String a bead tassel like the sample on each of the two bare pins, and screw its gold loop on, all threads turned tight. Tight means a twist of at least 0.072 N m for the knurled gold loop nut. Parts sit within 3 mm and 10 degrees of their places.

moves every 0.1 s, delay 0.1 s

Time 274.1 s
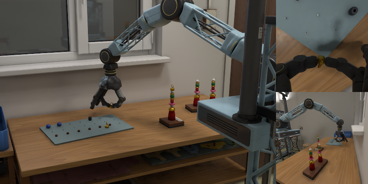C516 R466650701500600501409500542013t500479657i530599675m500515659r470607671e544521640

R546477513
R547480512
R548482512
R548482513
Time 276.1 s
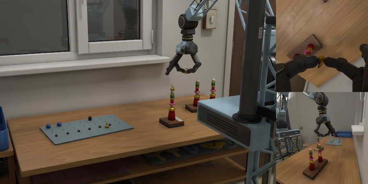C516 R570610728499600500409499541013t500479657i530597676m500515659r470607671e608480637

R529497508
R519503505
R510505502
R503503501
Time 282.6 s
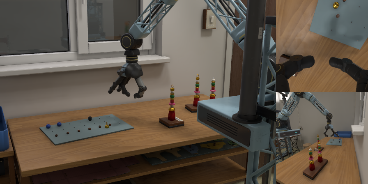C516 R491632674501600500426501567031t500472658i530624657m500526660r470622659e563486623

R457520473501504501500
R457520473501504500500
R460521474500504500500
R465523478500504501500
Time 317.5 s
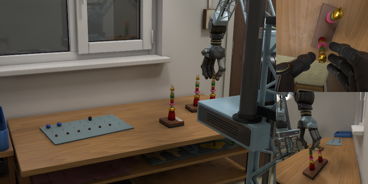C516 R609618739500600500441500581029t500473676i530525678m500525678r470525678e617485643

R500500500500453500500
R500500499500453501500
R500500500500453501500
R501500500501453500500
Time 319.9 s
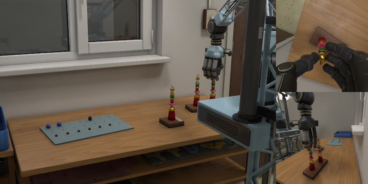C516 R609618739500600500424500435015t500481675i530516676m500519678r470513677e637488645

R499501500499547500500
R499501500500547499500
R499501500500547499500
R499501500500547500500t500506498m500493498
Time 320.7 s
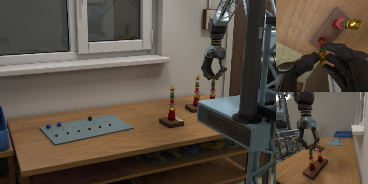C516 R609618738500600500427500568015t500481675i530515677m500520678r470512677e619485643

R500501500500547500500
R500501500500547500500
R500501501499547499500
R500501500499547499500
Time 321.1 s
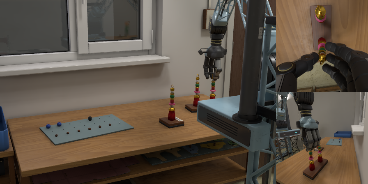C516 R609618738499600500490500599015t500481675i530515677m500519678r470512677e611485643

R501501500500547500500
R501501500500547500500
R501501500500547500500
R500501501500548499500
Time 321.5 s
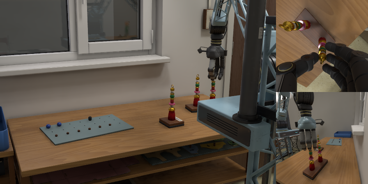C516 R609618738499600500558500581015t500481675i530515677m500519678r470512677e602486642

R500500500500548500500
R500501500499547500500
R501501500499547500500
R501501501500547499500
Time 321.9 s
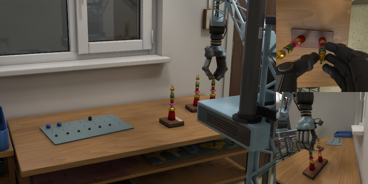C516 R609618738499600500598501522014t500481675i530515677m500519678r470512677e593488642

R501500500500547499500
R501501500500547500500
R501501500500547500500t500506498
R501500500500546500500
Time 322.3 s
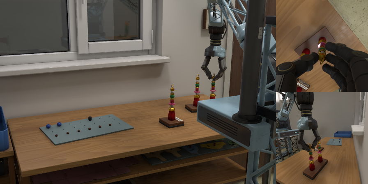C516 R609618739500600500588500452014t500481675i530515677m500518678r470512677e584491642

R501501500499545500500t500503499m500497499
R501501499499545500500t500501500m500499500
R501501499500542500500t500499500i500501500m500501500r500501500
R500500499500526500500
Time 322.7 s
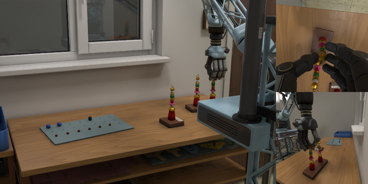C516 R609618739500600500536500407015t500480675i530515677m500519678r470512677e576495642

Rt500499500i500502500m500501500r500502500
R501500500t500499500i500502500m500502500r500502500
Rt500495500i500505500m500505500r500505500
R500499500t500493500i500506501r500509501
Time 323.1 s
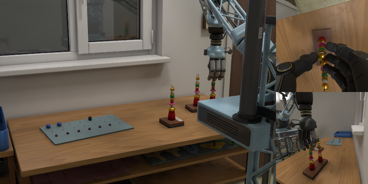C516 R609618739500600500514500401018t500478675i530517677m500520678r470514677e573496642

Ri500506501r500509501
Rt500498500r500507501
Ri500503500m500501500
R500500500500497500500i500502500
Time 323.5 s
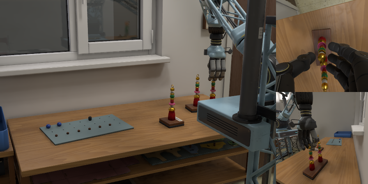C516 R609618739500600500514500401029t500473675i530523677m500524678r470523678e573496642

R500500500500481500500
R500500500500464500500
R501500500500456500500
R500500500500455500500
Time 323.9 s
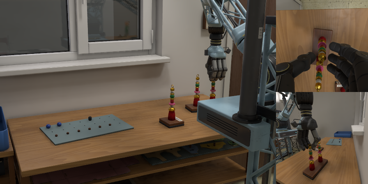C516 R609618739500600500541500409029t500473675i530525677m500525678r470524678e577495642

R500500500500455500500
R500499499501454500500
R500500499501453500500
R500499500500453500500
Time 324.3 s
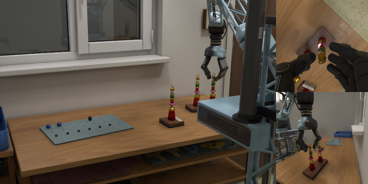C516 R609618739500600500590500457029t500473675i530525677m500525678r470524678e585491642

R500500500500453500500
R500500500500453500500
R500499499500453501500
R500500500500453501500
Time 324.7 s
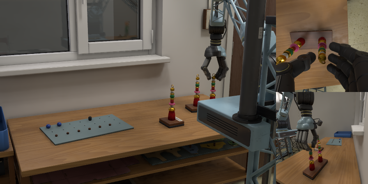C516 R609618739500600500596500528029t500473675i530525677m500525678r470524678e594488642

R501500500500453500500
R500499500500452500500
R500499500500452500500
R501500500500453501500
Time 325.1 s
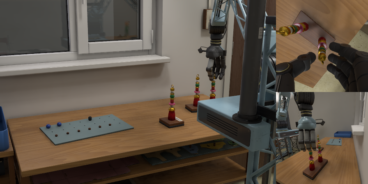C516 R609618739500600500553500585029t500473675i530525677m500525678r470524678e603486642

R500500500500453501500
R500500500501453500500
R500500500501453500500
R500500499500453500500
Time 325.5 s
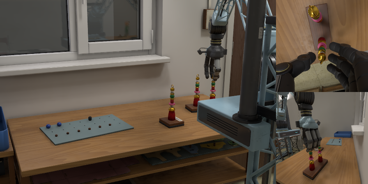C516 R609618739500600500484500599029t500473675i530525677m500525678r470524678e611485643

R500500500500453500500
R500500500500453500500
R500500500500453500500
R501500500500453500500
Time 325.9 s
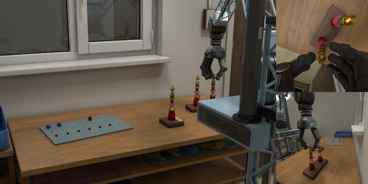C516 R609618739500600500422500563029t500473675i530525677m500525678r470524678e620485643

R501500500500453501500
R500500500500453501500
R500499500500453500500
R500499499500453500500
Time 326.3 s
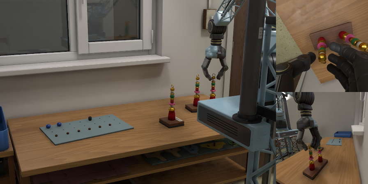C516 R609618739500600500400500496029t500473675i530525677m500525678r470524678e629486644

R500500499501453500500
R500501500501453500500
R500500500500453500500
R500499500500453501500t500499500i500501500
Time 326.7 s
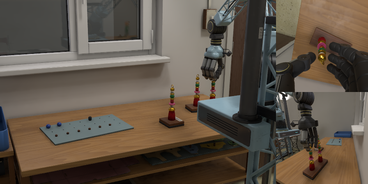C516 R609618738500600500428501431029t500473675i530525677m500525678r470524678e637488645

R500499500500454501500t500503500i500498500m500497500r500497500
R500500500500454500500t500504500i500496500m500495500r500496500
R500501500501460500500r500496500
R500500500500478500500t500504500i500496500m500495500r500496500
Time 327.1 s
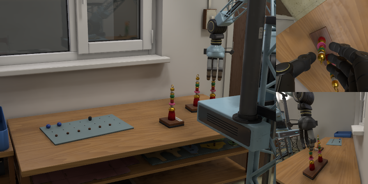C516 R609618739500600500491500400025t500475675i530523678m500523678r470523678e646492646

R500500500500494500500t500504500i500496500m500496500r500496500
Rt500504500
R500500499500506500500t500499500i500501500m500499500r500501500
R500500499500523500500t500503499i500501500m500498499r500499500
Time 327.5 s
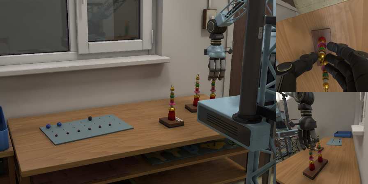C516 R609618739500600500511500401017t500479675i530519678m500518678r470518678e648493646

R500501500500539500500t500507497i500498499m500497498r500498499
R500500500500546500500t500509497m500496499r500496499
R500500500499547500500i500496499m500496499r500496499
R500500499499547500500m500495499
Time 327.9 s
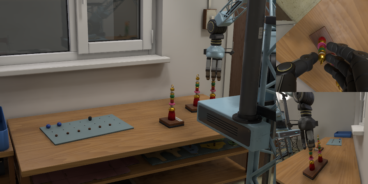C516 R609619739500600500462500408015t500480675i530518677m500518678r470517677e642490645

R500501499500547500500m500494498
R499501499500547500500m500493498
R499501500499548500500i500499500r500499500
R499501500499548500500
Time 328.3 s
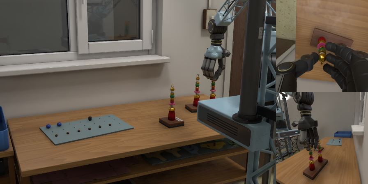C516 R609619739500600500410500456014t500481675i530516676m500518678r470514677e633487644

R499501500500547499500
R500501500500547499500t500507498
R500501500499547500500
R500501500499547500500
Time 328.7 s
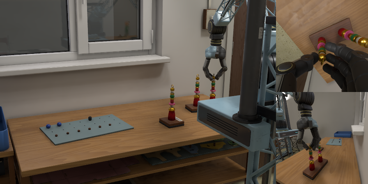C516 R609619739500600500404500527014t500481675i530515676m500518678r470513677e624486644

R500501500500547500500t500506498
R499501500500547499500m500492498
R500501501500547499500
R500501501499547500500t500505498
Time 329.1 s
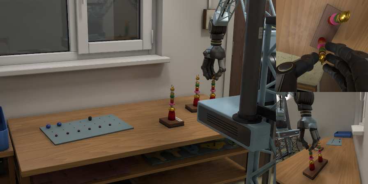C516 R609618738500600500446500584014t500481675i530515676m500519678r470513677e616485643

R500501500500547500500m500493498
R501501500500547500500
R501501500499547500500
R501501500499548500500
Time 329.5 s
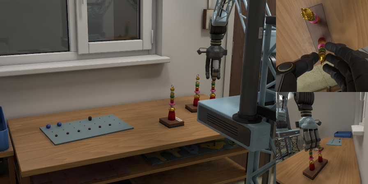C516 R609618738500600500515500599014t500481675i530515676m500518678r470513677e607485642

R500501500500548499500
R500501500500547499500
R501501500499547500500
R501501500499547500500
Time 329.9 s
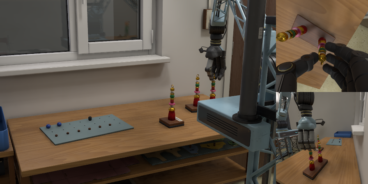C516 R609619739500600500577500564014t500481675i530515676m500518678r470513677e598487642

R501501499500547500500
R501501499500547500500
R500501499500547500500
R500501500499547500500
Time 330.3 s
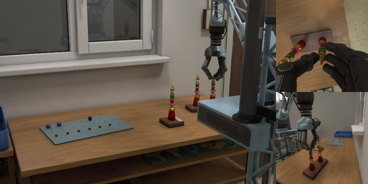C516 R609618739499600500600501497014t500481675i530515676m500518678r470513677e590489642

R500501499499547500500t500507498
R500501499499546500500
R500501499500546499500t500506498m500494498
R500501499500545499500t500502499m500498499
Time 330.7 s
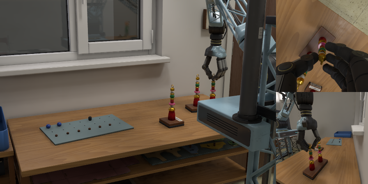C516 R609618739499600500573500432014t500480675i530515676m500518678r470513677e581492642

R500501499500545500500t500499500m500501500
R500501499500537500500i500501500r500501500
R500501500499519500500t500499500i500502500m500501500r500502500
R500500500m500501500
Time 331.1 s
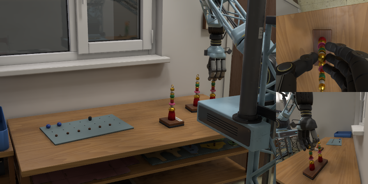C516 R609619739500600500518500402017t500479675i530515676m500519678r470513677e573496642

Rt500498500i500503500m500502500r500503500
Rt500494500i500506501m500506500r500507501
Rt500493500i500506501m500505500r500508501
Rt500495500i500506501r500507501
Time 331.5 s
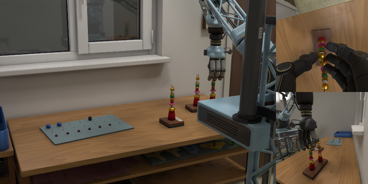C516 R609619739500600500513500401022t500477675i530519677m500522678r470517677e573497642

R500499500t500498500
Rr500503500
hold
R500500500500498500500r500501500
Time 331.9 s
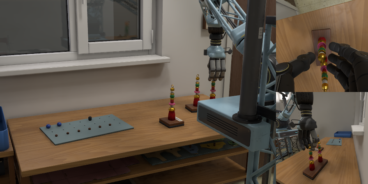C516 R609618739500600500514500401030t500472675i530524677m500525678r470524678e573497642

R500500500500482500500
R500500500501465500500
R501500500501456500500
R500499499500454500500
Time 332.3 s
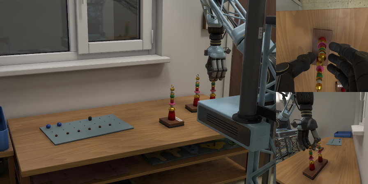C516 R609619739500600500540500408030t500472675i530524678m500525678r470525678e576495642

R500499500500455500500
R500499500500455500500
R500500500500454500500
R500500500500454501500
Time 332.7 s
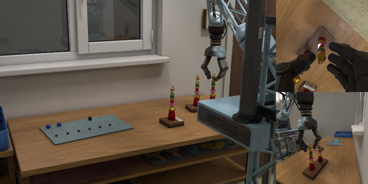C516 R609618738500600500589500455030t500472675i530524678m500525678r470525678e584491642

R500500500500453501500
R501500500500453500500
R500499500500453500500
R500499499500453501500
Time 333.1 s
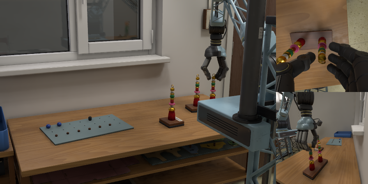C516 R609619739500600500597500525030t500472675i530524678m500525678r470525678e593488642

R500500499501453501500
R500500500501453500500t500502500i500498500m500497500r500497500
R500499500500452500500t500504500i500496500m500495500r500496500
R500500500500458500500m500495500r500496500
